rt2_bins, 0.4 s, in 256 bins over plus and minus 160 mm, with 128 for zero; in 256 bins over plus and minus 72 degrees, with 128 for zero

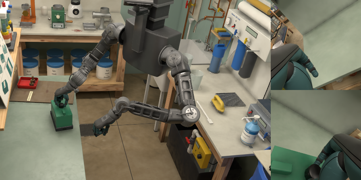R 466 -254 137, -1 0 -100, 70 -71 0, 15, tips 15 25 124, 15 67 125, 6 45 63, -10 43 56. L 503 151 190, 1 0 -100, -90 44 -1, 16, tips 15 -25 124, 16 -68 125, 6 -43 74, -10 -40 66. Base. Camera 1422 1078 1342, -66 -52 -54, -68 73 12

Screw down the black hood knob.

0 129 128 128 128 128 158 211 127 116 130 127 140 131 128 128 128 128 128 128 128 128 128 128 128 128 213 128 128 128 128 128 128 128 128 128 128 128 128 128 128 128
